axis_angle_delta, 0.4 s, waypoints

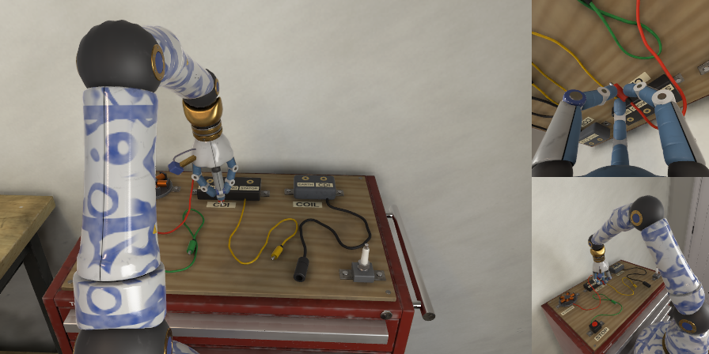R 543 -44 65, 10 -8 -99, 96 29 7, 12, tips 0 -14 145, 13 6 146, -13 6 146. Base. Camera -281 -185 620, 85 4 -53, 5 -100 0

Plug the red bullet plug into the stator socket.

position: 1.1 -2.9 0.4; rotation: 0.33 -0.79 -0.52 17.4; gripper: 0.0; thumb: 0.0 0.1 0.0; index: -0.3 0.0 -0.1; middle: 0.4 -0.1 -0.2
base: 0.0 0.0 0.0
